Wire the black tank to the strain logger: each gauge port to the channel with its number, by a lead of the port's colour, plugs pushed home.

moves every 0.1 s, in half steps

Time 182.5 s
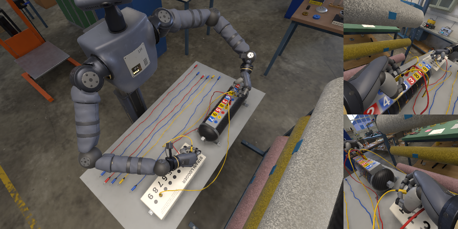C559 R508717329520563575597500474001t518535606i519557608m507545563r490543556l478542551e397675306 L570696397432563463452500588001t517465606i519443607m506455563r490457556l478458551e545640494

R500522500t501511494
Rt500506497i501493496
Ri499494496
Rt500505498
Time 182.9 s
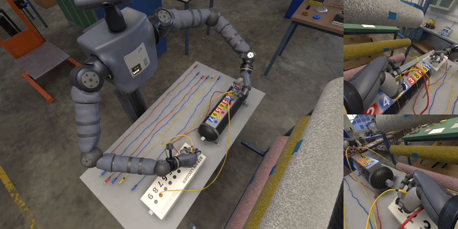C559 R508719329521563575596500474001t518535606i519556608m507545563r490543556l478542551e397676307 L570696397432563463452500588001t517465606i519443607m506455563r490457556l478458551e545640494

hold
hold
hold
hold
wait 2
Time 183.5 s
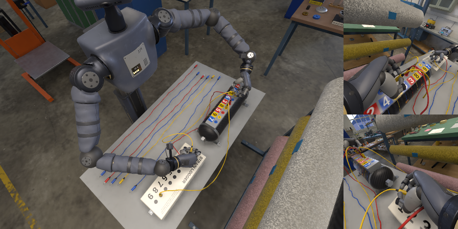C559 R508719329521563575596500474001t518535607i519556608m507545563r490543556l478542551e397676307 L570696397432563463452500588001t517465606i519443607m506455563r490457556l478458551e545640494

R498484501498504501500
R496470501495508503500
R489456502486514507500
R486448505480520509500
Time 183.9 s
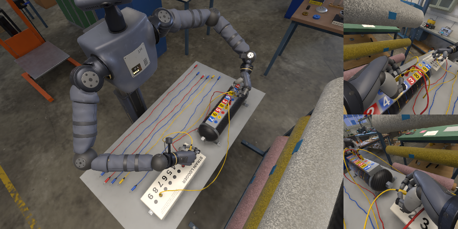C559 R507712329524570568594501466001t518535607i519556608m507545563r490543556l478542551e394671303 L570696397432563463452500588001t517465606i519443607m506455563r490457556l478458551e545640494

R483452507480524509500t501506497
R483462507480526509500t501508496i501492495
R485474506478526510500t501509495i502491494
R485488503478526510500t501511495i502490494
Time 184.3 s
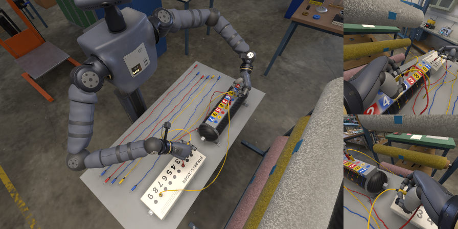C559 R504705329530581550586501448001t518535606i519556608m507545563r490543556l478542551e389668302 L570696397432563463452500588001t517465606i519443607m506455563r490457556l478458551e545640494

R482512502478526510500t501512494i502489493
R479534502478524507500t501511494i502490493e493528524
R481558501486516505500t501512494i502489493
R484576499t501508496i502492495
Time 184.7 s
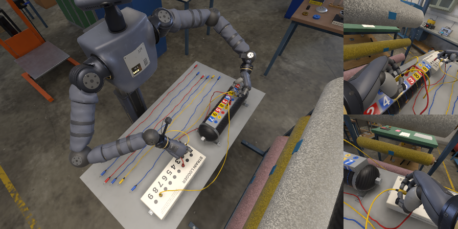C559 R500714329532588535577498436001t518535607i519556608m507545563r490543556l478542551e387673307 L570696397432563463452500588001t517465606i519443607m506455563r490457556l478458551e545640494

R489576498t500507497i501493497
R494564499
R497548499
R499532498
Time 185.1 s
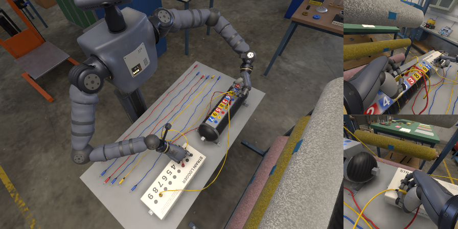C559 R498727329532588535577497437001t518535607i519556608m507545563r490543556l478542551e385677311 L570696397432563463452500588001t517465606i519443607m506455563r490457556l478458551e545640494

R500518500t501509496i501492495
Rt501510495i501490494
Rt501511494i502489494
Rt501513493i502488493
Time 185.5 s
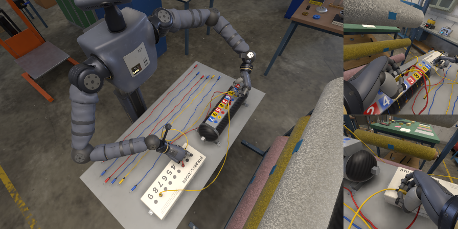C559 R499727329532588535577497437001t518535606i520556608m507545563r490543556l478542551e385678312 L570696397432563462452500588001t517465606i519443607m506455563r490457556l478458551e545640494

Rt501514493i502487492
Rt502515492
hold
Ri502486492
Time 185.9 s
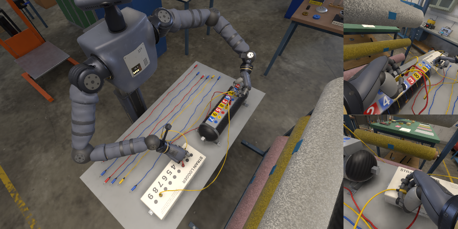C559 R499728329532588535577497437000t517535606i519556608m507545563r490543556l478542551e385678312 L570696397432563462452500588001t517465606i519443607m506455563r490457556l478458551e545640494

hold
hold
hold
hold
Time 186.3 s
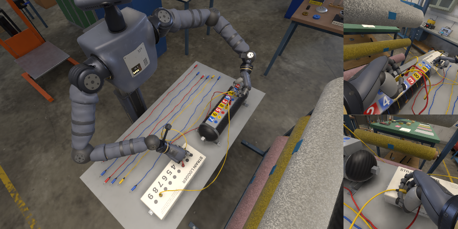C559 R499728329532588535577497437000t518535606i521556608m507545563r490543556l478542551e385678312 L570696397432563462452500588001t517465606i519443607m506455563r490457556l478458551e545640494

Rt501512494i500489493
R500504500500500500500t501510495i500490494
R500504500491500508500t500509496i498492495
R500504500482500517500t501508496i497493496
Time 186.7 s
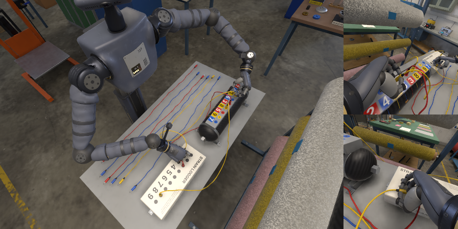C559 R498728329528591530577497437000t518535606i519556608m507545563r490543556l478542551e386679312 L570696397432563462452500588001t517465606i519443607m506455563r490457556l478458551e545640494

R500504500479502519500t501507497
R500504500477502520500t500506497i501494497
R499504498476500521500
R499504498476500521500t500505498e539506500
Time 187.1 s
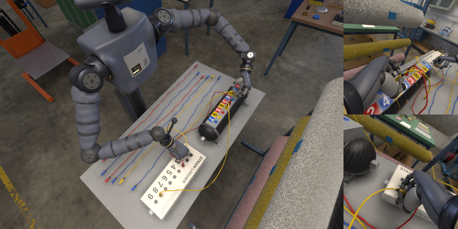C559 R498728328515598514577497437000t518535606i519556608m507545563r490543556l478542551e393681313 L570696397432563462452500588001t517465606i519443607m506455563r490457556l478458551e545640494

R499504498477500520500i501495498
R500504500476500519500
R501504502475502520500m500500501
R500502500476502521500
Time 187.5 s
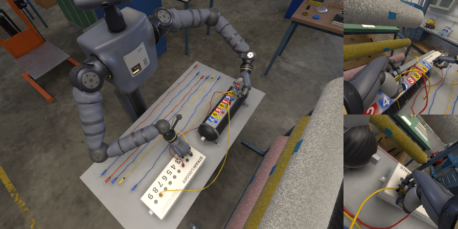C559 R498728328501600496577497436001t517535606i519556608m507545563r490543556l478542551e402683314 L570696397432563462452500588001t517465606i519443607m506455563r490457556l478458551e545640494

R498502501476500521500r500500501
R498504501476500521500l500500501
R500504500477502520500
R497504499477502520500
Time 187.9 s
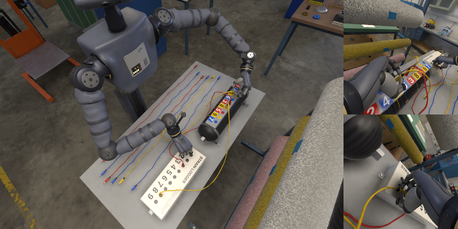C559 R497727327487597479577497436001t517535606i519556608m507545563r490542557l478542552e411685317 L570696397432563462452500588001t517465606i519443607m506455563r490457556l478458551e545640494

R497504499476500521500e544500508
R500504500476500521500
R500504500476500521500
R499504498476500519500
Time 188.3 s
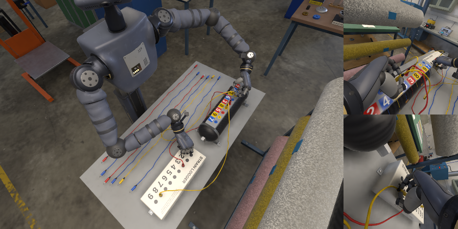C559 R497727327473589462578497437001t517535606i519556608m507545563r490542557l478542552e420685319 L570696397432563462452500588001t517465606i519443607m506455563r490457556l478458551e545640494

R499504498486502512500
hold
R498504497499500503500
hold
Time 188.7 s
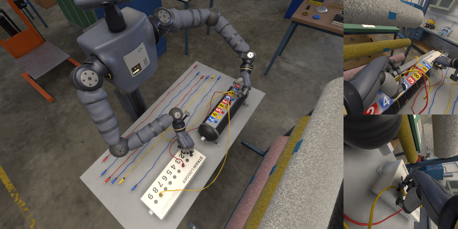C559 R497727327470586459577497437001t517534606i519556608m507545563r490542557l478542552e423685320 L570696397432563462452500588001t517465606i519443607m506455563r490457556l478458551e545640494

hold
R499490496t501507497i501494497m500499501r500500501
R503472493500500500500t502512494i502489493m500499502l501499501
R509454492505498497500t503516492i503485491m500500501
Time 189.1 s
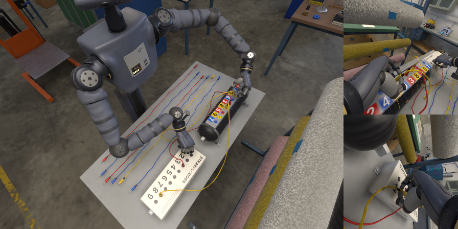C559 R497723326470586460578497437000t517535606i518556608m507544565r490542558l478541552e423685320 L570696397432563463452500588001t517465606i519443607m506455563r490457556l478458551e545640494

R510446493513496494500t502511495i502489494m500500499r500500499l500500499
R511450495522494490500t501508497i502491495m500501498r500501498e490484475
R511458498529494485500e478486474
R509466496532492483500t501508496
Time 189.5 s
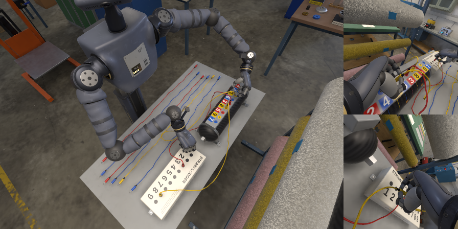C559 R500713326480595475580501440000t517536606i519556609m507545563r490543556l478541551e421682315 L570696397432563463452500588001t517465606i519443607m506455563r490457556l478458551e545640494

R508472497532492483500
R506476498532492483500
R507480500532492483500
R507482500532492483500
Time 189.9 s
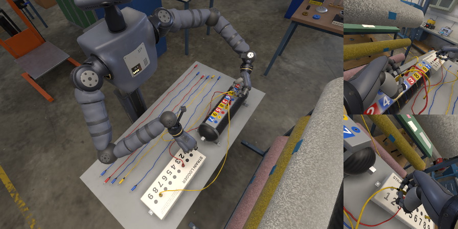C559 R503708327493600498584505446000t517536606i519556609m507545563r490543556l478541551e413680312 L570696397432563462452500588001t517465606i519443607m506455563r490457556l478458551e545640494

R506486501532492483500
R506490498532492483500
R506492498532492483500
R506494498532492483500
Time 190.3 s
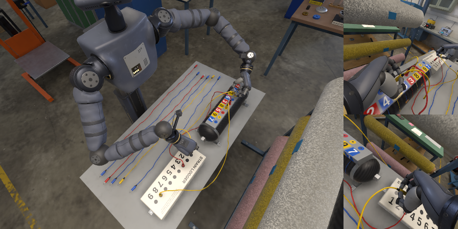C559 R505706327505597522588506453000t517536606i519556609m507545563r490543556l478541551e405680310 L570696397432563463452500588001t517465606i519443607m506455563r490457556l478458551e545640494

R506498501532492483500
R506502501530492484500
R506506501533490485500
R506508498533490485500
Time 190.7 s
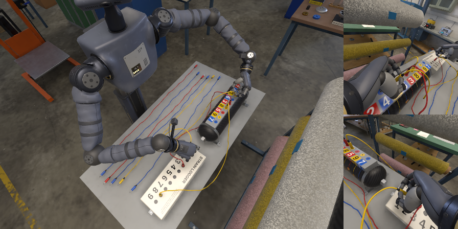C559 R506706328514588546592506461000t517536606i519556609m507545563r490543556l478541551e399679310 L570696397432563463452500588001t517465606i519443607m506455563r490457556l478458551e545640494

R506512498532492483500
R506518498532494483500
R506522498532492483500
R508530497532492483500
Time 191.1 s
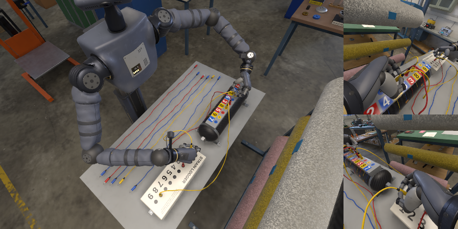C559 R508710329521572566595502468000t517536606i519556609m507545563r490543556l478541551e395681312 L570696397432563463452500588001t517465606i519443607m506455563r490457556l478458551e545640494

R508540497530494484500 Lt500494497
R506542498518496490500t502510495i501489493
R503536501507498495500t502512494i502488492
R501520502t502513493i503486491
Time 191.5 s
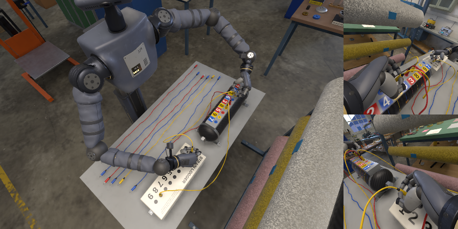C559 R509718329523562575596500470000t517536606i518556609m507545563r490543556l478541551e397685317 L570696397432563463452500588001t517465606i519443607m506455563r490457556l478458551e545640494

Rt502509496i502490494m500500499r500500499l500501499
R500500500t502508496i502491494
hold
Rl501500500
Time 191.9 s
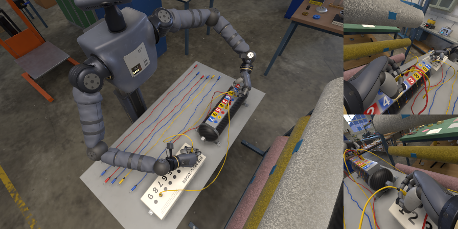C559 R509718329523562575596500470000t518535606i519556609m507545562r490543555l478542550e397685317 L570696397432563463452500588001t517465606i519443607m506455563r490457556l478458551e545640494

hold
R498502501498500501500
R498510501494500502500 L503502505502500496500
R499516503492500503500 L507502510504500495500
R499512503494500502500 L504500509502500496500
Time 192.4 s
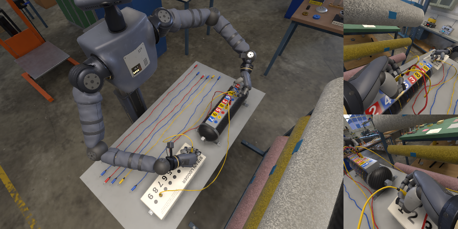C559 R509720329522565573596500470000t518535606i519556609m507545562r490543555l478542550e397685317 L571696398433565463452500588001t517465606i519443607m506455563r490457556l478458551e545640494

hold
hold
hold
R500500500
L501502497
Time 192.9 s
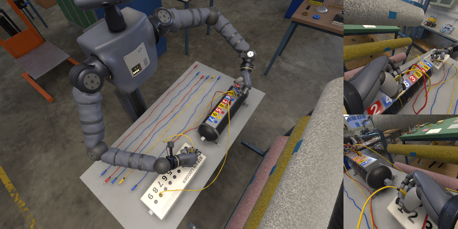C559 R509721329522566572596500470000t518535606i519556609m507545562r490543555l478542550e397685317 L571696398434565464452500588001t517465606i519443607m506455563r490457556l478458551e545639495

hold
R500502500 L499504498
R501508497 L500508500
R501510497 L501510502
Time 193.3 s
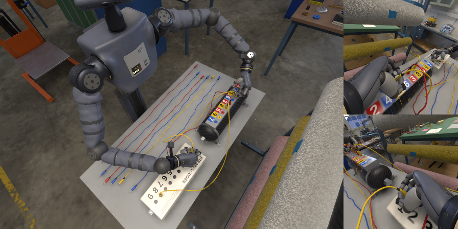C559 R509721329522566572596500470000t518535606i519556609m507545562r490543555l478542550e398685317 L571698398434565464452500588001t517465606i519443607m506455563r490457556l478458551e545640494

R499508498 L501508502
R499506498 L500506500
hold
Rt500509496i502490494m500500501
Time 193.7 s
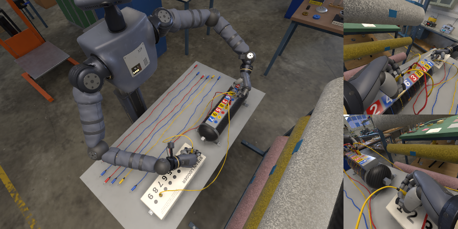C559 R509722329522566572596500470000t518535606i519556608m507545562r490543555l478542550e398686318 L571699398434565464452500588001t517465606i519443607m506455563r490457556l478458551e545641494

Rt500511495i502489493
Rt501512494i503487492
R498502497503500501500t502518490i504482487r500500501 Lt501490495i502510494m500500501r500501501
R498500494504500499500t503521488i505480485 Lt502485492i503515490
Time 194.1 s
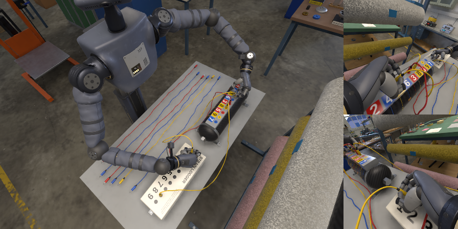C559 R509722329522565572596500470000t518536606i518556608m507545563r490543556l478542550e398686318 L571699398434566464452500588001t517465606i519443607m506455563r490457556l478458551e545641494

R499500491504500499500t503522487i505479484 L503502501t503482490i504517488
R497500488504500499500i505479483 L507500503498500504500t503481489i504518487
R494500485506500498500r500500499 L509500503497500507500t503480488i504519486m500500499r499499499
R496500483506500498500 L509500503497500507500
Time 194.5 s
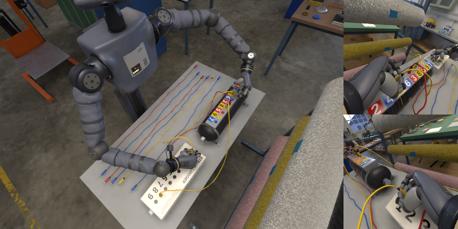C559 R509722327523562575596500471000t518536606i519556609m507545563r490543556l478542550e398686318 L572698399432563463452500588000t518464606i519443608m506455563r490457556l478458551e545641493

R496502483504500499500 L511500505496500505500t502480488
R496502483504502499500 L512500507497500507500
R496502483504502499500 L512502507497500507500e498516494
R496504483504500499500 L512502507497500507500e497518495
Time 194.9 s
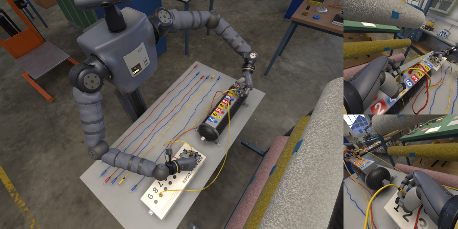C559 R508721325524559577595500470000t518536607i519556609m507545563r490543556l478542550e398686318 L573698399430560462452500588000t518464606i519443608m506455563r489457556l478458551e545644492

R494504485504500499500 L509502506e498514497
L505502504e496508501
L502502503500500500500
R498502497 L501502502
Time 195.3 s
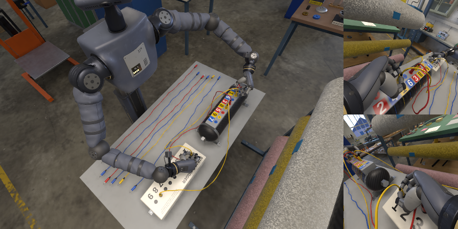C559 R508722324524557579596500470000t519536607i519557609m507545563r490543556l478542550e399686318 L575698400428557461452500588000t518464606i519443608m506455563r489457556l478458551e545646491

R498504497 L501504502
R495506496 L499504503
R495506496 L502504503
R497506495 L503504501
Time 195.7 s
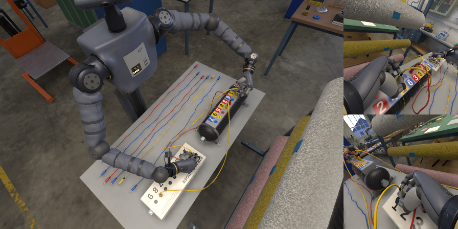C559 R508722324525557579596500470000t518536607i519557609m507545563r490543556l478542550e399686319 L574699400428557461452500588000t518464606i519443608m506455563r489457556l478458551e545646491

R498506497 L501506502i505520484
R497508495t502522485i504478483
R495508496 L501506504
hold
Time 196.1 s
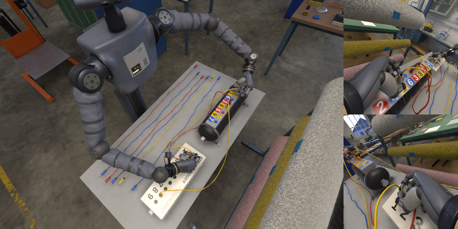C559 R508722324525557579595500470000t519536606i519557609m507545563r490543556l478542550e399686319 L574699400428557461452501588000t518464606i518443608m506455563r489457556l478458551e545646491

L502504503
hold
hold
R499504498t502520487i503480485r500500501l500500501 L501502502t501490495i503511493
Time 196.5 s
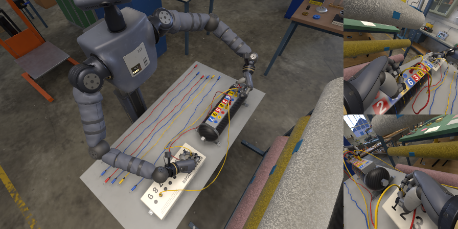C559 R508722324525557579595500470000t519536606i519557609m507545563r490543556l478542550e399686319 L574699400428557461452501588000t518464606i519443608m506455563r489457556l478458551e545646491

R500502500t500511493i501489492m500499505r499500503l501498502 L499500498t499500500i500501500
R500500500t499500499i500501497m500499506r500498508l501497505 Lt500502500i499499500
R499500498497500502500t499496501i499505499m500498508r500498505l501498508 L499498496502500499500t500503501i496497500
R498498497485500506500t499496501i499505499m500500503r500499503 L499496496508500487500t500503501i498497499
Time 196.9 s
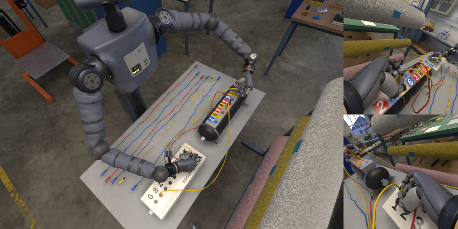C559 R508722324524559577595501470003t518534606i518560608m507543570r490541562l479539557e398686318 L574700400429559461452499588004t518467606i519441608m506455563r489457556l478458551e545646492

R499494498472500509500t499496501i499504500m500500502r500500502l500500505 L499490498514500474500
R501490502468500510500t500498500i500501500m500500502 L500488500517500469500t500501500
R502490503465500509500t500500499m500499503r500500502l500500501 L498490501517500469500t500500499
R501492502464500510500m500500502r500500502 L500492500516500467500t500499499i500499500m500501504r500502503l500501503
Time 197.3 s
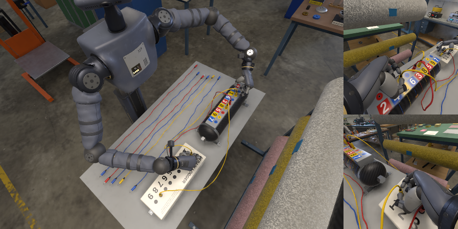C559 R508721323518578559595500470006t517532606i518562608m507543573r490541564l479539560e397682314 L575698400445578470452500588006t518468606i518439608m506455563r489457556l478458551e544640496

R501492502465500512500t500501500m499500502e503482479 L500492500517500469500m500501506r500501503
R500492500466500511500r500499501 L500490500517500469500m500500506r500502506l501502506
R500494500466498511500m500500501r500499501 L497490499519500468500t499500500m500500506l500501504
R501492502465498512500 L497492499519500468500m500500506l500500502
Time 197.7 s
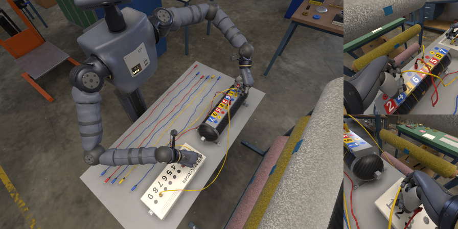C559 R507720322511592537596501471005t517532607i518562608m506543574r490540566l479539560e398680311 L575697401466592482452499588005t518467606i518438608m506456570r490459562l478461556e544634499

R502492503468500510500 L499492498516500470500m500501504r500500502l500500502
R501496502479502505500 L502494499509500482500m500500502r500500502
R500500500 Lm500500501
Lr500500502l501500502
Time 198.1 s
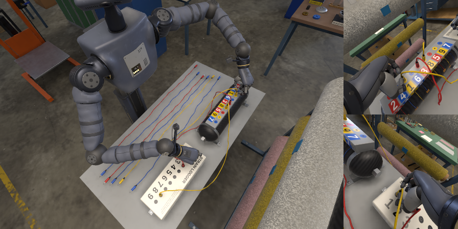C559 R508720322508597524595500470005t517532607i518562608m507543574r490540566l479539560e400680311 L576696401477597488452500587005t517467606i518438608m506457574r490459564l478461558e544632499

hold
Rt500504500i500496500 Lt500496500i500504500r500501502
Ri500495500 L496500501i500505500
R501500502t500504500 L493500497t500496500
Ri500495500 Li501505500
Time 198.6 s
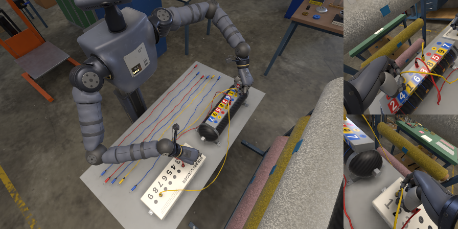C559 R508720322508597525595500470000t517536607i518558608m507543574r490540566l479539560e401680311 L575696401477596488452500588000t517464606i518442608m507457574r490460566l479461560e544632499

Ri500495500 Li501505500
Rt500496500i500495500 L500500500t500501500i500505500
Rt501500498i501497498 L501500502t500504500
R499502498t501504497i501495497m500500498r500500498l500500498 L504500502t501495497i501506496m500500499r500500499l500500499
